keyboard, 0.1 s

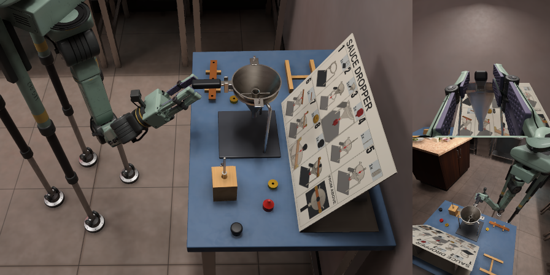R -60 782 763, 77 -64 1, 1 0 -100, 40. Base. Camera 1859, -2 79 61, 100 3 0

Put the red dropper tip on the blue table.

> a11 f2 s9 j3
